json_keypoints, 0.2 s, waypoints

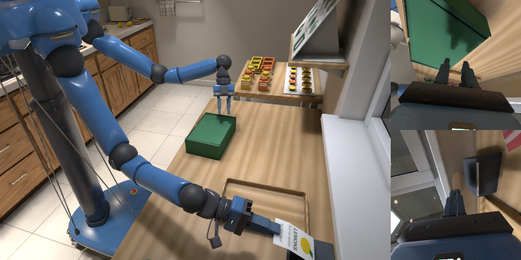R 620 -712 149, 87 -45 -21, -19 10 -98, 0. L 642 -87 140, -10 -49 -86, 98 -20 0, 30. Base. Camera 399 -1069 728, 9 82 -56, 99 -15 -6
{"right": {"points": [516.3, -658.0, 174.3, 622.3, -713.0, 158.6, 618.4, -711.0, 138.8]}, "left": {"points": [654.3, -27.7, 244.0, 666.4, -92.0, 140.3, 617.4, -81.9, 140.4]}, "base": [0.0, 0.0, 0.000]}

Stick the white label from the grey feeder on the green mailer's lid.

{"right": {"points": [480.7, -505.2, 202.6, 586.8, -560.1, 187.1, 583.0, -558.1, 167.5]}, "left": {"points": [653.9, -27.0, 244.3, 666.0, -91.3, 140.6, 617.1, -81.2, 140.7]}, "base": [0.0, -0.4, 0.000]}
